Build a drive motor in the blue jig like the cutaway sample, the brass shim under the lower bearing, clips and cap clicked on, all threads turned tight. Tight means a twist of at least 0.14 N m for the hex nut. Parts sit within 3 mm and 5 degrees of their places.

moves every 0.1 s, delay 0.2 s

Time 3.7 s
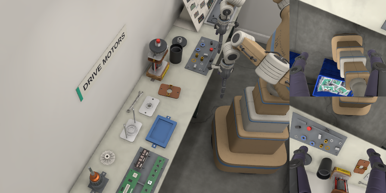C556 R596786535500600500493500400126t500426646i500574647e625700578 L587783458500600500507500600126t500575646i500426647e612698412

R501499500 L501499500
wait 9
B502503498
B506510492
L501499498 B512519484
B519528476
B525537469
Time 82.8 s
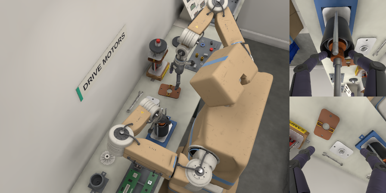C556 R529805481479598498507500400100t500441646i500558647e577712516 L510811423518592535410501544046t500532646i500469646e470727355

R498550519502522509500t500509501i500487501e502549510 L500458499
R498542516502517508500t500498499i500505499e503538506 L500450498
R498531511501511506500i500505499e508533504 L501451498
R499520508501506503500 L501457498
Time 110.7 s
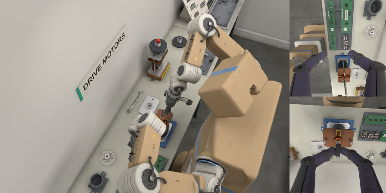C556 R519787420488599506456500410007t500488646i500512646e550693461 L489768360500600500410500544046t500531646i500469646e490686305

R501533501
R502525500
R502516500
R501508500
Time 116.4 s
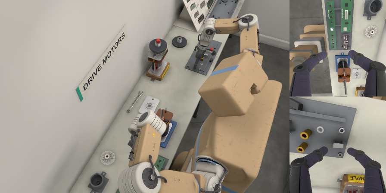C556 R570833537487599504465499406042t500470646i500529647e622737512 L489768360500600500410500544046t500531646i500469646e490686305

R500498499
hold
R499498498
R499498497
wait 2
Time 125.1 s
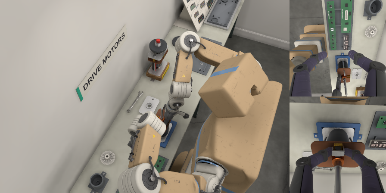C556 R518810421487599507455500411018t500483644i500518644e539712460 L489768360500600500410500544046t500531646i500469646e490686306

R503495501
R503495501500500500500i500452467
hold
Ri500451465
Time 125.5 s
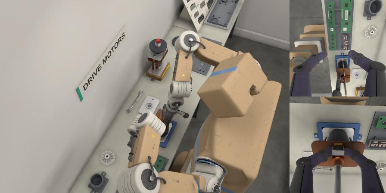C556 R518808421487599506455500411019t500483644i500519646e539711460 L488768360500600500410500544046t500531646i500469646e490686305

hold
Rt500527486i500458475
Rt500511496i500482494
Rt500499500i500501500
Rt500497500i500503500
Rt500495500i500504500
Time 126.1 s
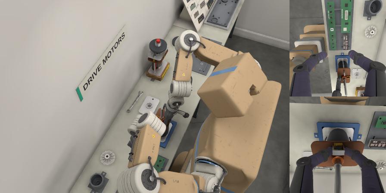C556 R518808421487599506455500411020t500483644i500519646e539711460 L489768360500600500410500544046t500531646i500469646e491686305

Rt500489501i500509500
Rt500490501i500509500
Ri500506500
hold
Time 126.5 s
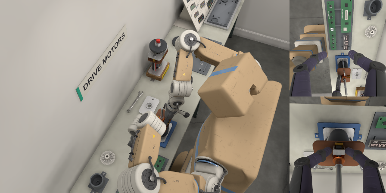C556 R518808421487599507455500411035t500475645i500526647e539711460 L489768360500600500410500544046t500531646i500469646e490686305

hold
R501498500
R501492501
R502486502
R506485509500497500500
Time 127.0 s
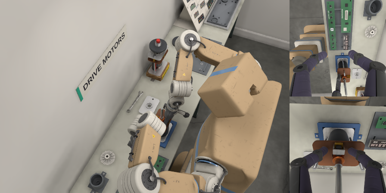C556 R518808421487599507455500411043t500470645i500530647e540711461 L489768360500600500410500544046t500531646i500469646e490686305

R511488519500494500500
R517490534500489500500t500499501
R522490546500484500500e529491548
R526492554500479500500e539494557
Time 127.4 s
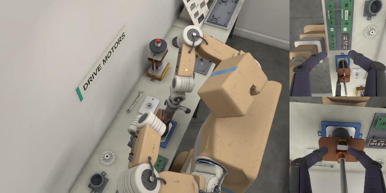C556 R521802426487599506460500408043t500470645i500530647e545707470 L489768360500600500410500544046t500531646i500469646e490686305

R528495558500474499500e548501560
R529499562501470499500
R528502560501469500500
R529505561501468500500
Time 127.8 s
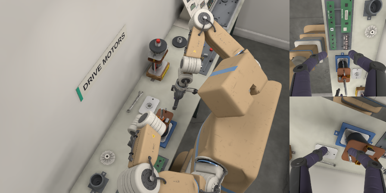C556 R531800449486599501492499400044t500469646i500530647e565706494 L489768360500600500410500544046t500531646i500469646e490686305

R529507561501468499500
R528510559501469499500e567525526
R528512560501470500500e562525516
R528513558501474500500e553525509
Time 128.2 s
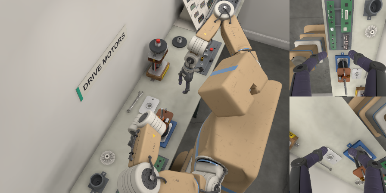C556 R543803474487599494537500407044t500469646i500530646e595717511 L489768360500600500410500544046t500531646i500469646e490686305

R530514556501479500500e543523503
R531516556501486500500
R531516555502493500500
R534517555
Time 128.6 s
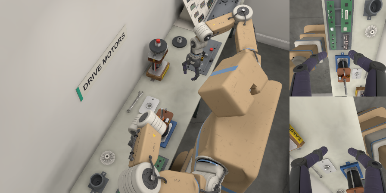C556 R556809498489599489566499425044t500469646i500530647e616727513 L489768360500600500410500544046t500531646i500469646e490686305

R536517555
R537517552
R538518551
R540518549
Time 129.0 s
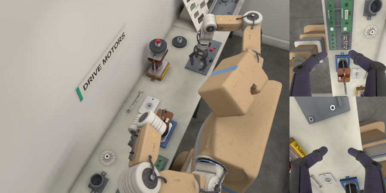C556 R570817521489599489569499428044t500469646i500530647e626735511 L489768360500600500410500544046t500531646i500469646e490686305

R541519547
R539519543
R535518537
R526515527e485507504
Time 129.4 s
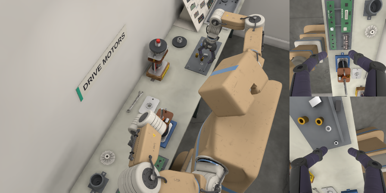C556 R589827542489599489569499427044t500469646i500530647e627737511 L489768360500600500410500544046t500531646i500469646e490686305

R518511518
R509506508
hold
hold
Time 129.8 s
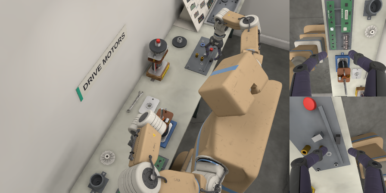C556 R597833551490599490569500427044t500469646i500530646e623739512 L489768360500600500410500544046t500531646i500469646e490686305

R500498499
Rt500506500i500495500
hold
Rt500506500
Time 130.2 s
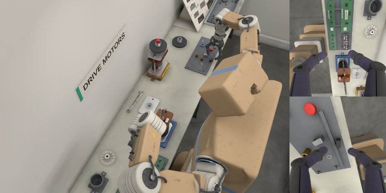C556 R597833551490599490569500427043t500470646i500530647e623739512 L489768360500600500410500544046t500531646i500469646e490686305

Rt500504500i500495500
Rt500504499i500496499
Rt500511496i500484495
Rt500503499i500496499
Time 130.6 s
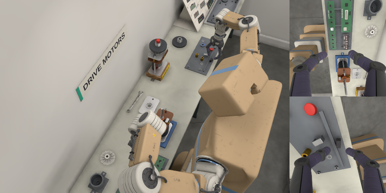C556 R597833551490599490569500427028t500478646i500523646e623739512 L489768360500600500410500544046t500531646i500469646e490686305

R499505498500499500500t500498501i500501501
R498513497500497500500
R499516497
R500513498
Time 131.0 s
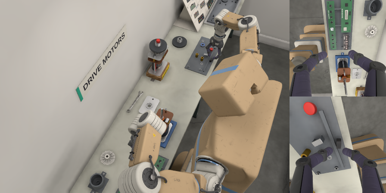C556 R597836551490599490570500429025t500479646i500520646e622740512 L489768360500600500410500544046t500531646i500469646e490686305

R500507499
hold
hold
hold
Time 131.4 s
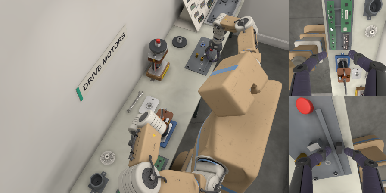C556 R597840551490599490571500429027t500478646i500522646e620741512 L489768360500600500410500544046t500531646i500469646e490686305

hold
hold
R500497497
hold
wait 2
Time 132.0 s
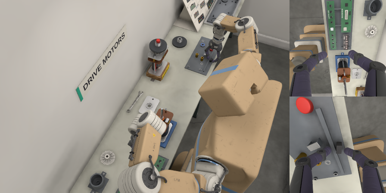C556 R596840550490599490571500429027t500478646i500522646e621741512 L489768360500600500410500544046t500531646i500469646e490686305

Rt500505500i500496500
hold
Rt500506500i500496500
Rt500506500i500496500
Rt500505500i500496500
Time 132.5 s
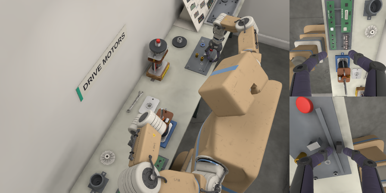C556 R596840550490599490571500429018t500483646i500518646e621741512 L489768360500600500410500544046t500531646i500469646e490686305

Rt500505500i500496500
Rt500500499i500496500
Rt500500499i500496500
Rt500503499i500499500
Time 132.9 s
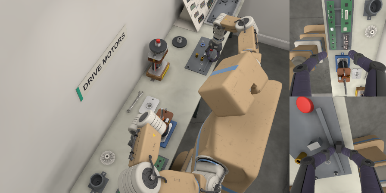C556 R596840550490599490571500429012t500486647i500514646e621741512 L489768360500600500410500544046t500531646i500469646e490686305

Rt500507498i500495498
Rt500511497i500491496
Rt500511496i500488495
Rt500511496
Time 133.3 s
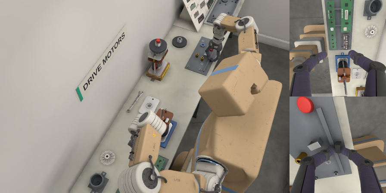C556 R596840550490599490571500429010t500487646i500513646e621741512 L489768360500600500410500544046t500531646i500469646e490686305

hold
R500496498
R500490497500499500500
R497484493500498500500
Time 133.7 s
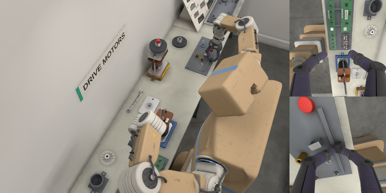C556 R596839550490599490571500429008t500488646i500512646e621741512 L489768360500600500410500544046t500531646i500469646e490686305

R491481485500496500500t500506497i500492497
R483479476500493500500t500503498i500495498
R475476467500489500500
R467473460500484500500t500504499i500494498
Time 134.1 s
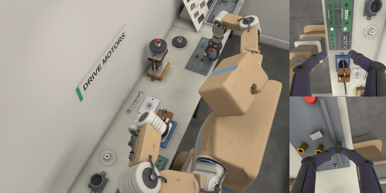C556 R593833545491599490575500434008t500489646i500513646e626739511 L489768360500600500410500544046t500531646i500469646e490686305

R462474456500480500500t500505498i500493497
R459476454499477500500t500506498i500491497
R458478453499475500500t500507497i500490496
R457479453499474500500t500507497i500488495
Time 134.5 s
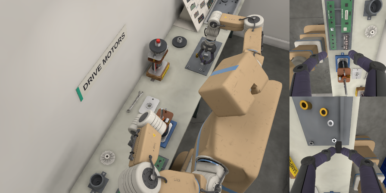C556 R577823528494599488590501456008t500489646i500513646e625737511 L489768360500600500410500544046t500531646i500469646e490686305

R455481452499473500500t500508497i500487495e459483506
R455482452499471500500e451478504
R456483453499471500500e447476500
R456485451499470500500e443475495
